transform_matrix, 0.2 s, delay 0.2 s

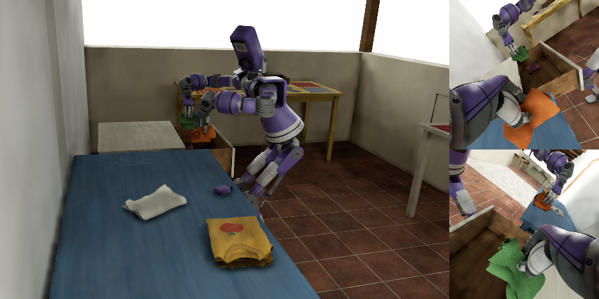R 431 -226 914, 2 0 -100, 0 100 0, 11, tips 17 36 123, 20 62 126, 4 62 125, -13 59 122. L 438 205 943, -1 0 -100, -14 99 0, 14, tips 18 -34 124, 22 -63 126, 5 -62 125, -13 -58 122. Base. Camera 910 2246 1560, -27 -91 -32, -96 27 5
right matrix: -1.000 -0.001 0.016 0.431 -0.001 1.000 0.002 -0.226 -0.016 0.002 -1.000 0.914; gripper: 0.011; thumb: 0.017 0.036 0.123; index: 0.020 0.062 0.126; middle: 0.004 0.062 0.125; ring: -0.013 0.059 0.122
left matrix: -0.991 -0.137 -0.005 0.438 -0.137 0.991 -0.005 0.205 0.006 -0.004 -1.000 0.943; gripper: 0.014; thumb: 0.018 -0.034 0.124; index: 0.022 -0.063 0.126; middle: 0.005 -0.062 0.125; ring: -0.013 -0.058 0.122
base: 0.000 0.000 0.000

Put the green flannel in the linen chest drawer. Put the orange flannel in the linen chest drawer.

right matrix: -0.999 -0.001 0.041 0.415 -0.001 1.000 0.001 -0.253 -0.041 0.001 -0.999 0.865; gripper: 0.000; thumb: 0.019 0.063 0.111; index: 0.020 0.044 0.119; middle: 0.005 0.053 0.122; ring: -0.013 0.056 0.121
left matrix: -0.991 -0.137 -0.005 0.438 -0.137 0.991 -0.005 0.205 0.005 -0.004 -1.000 0.943; gripper: 0.001; thumb: 0.018 -0.063 0.111; index: 0.020 -0.045 0.119; middle: 0.005 -0.052 0.121; ring: -0.012 -0.055 0.120
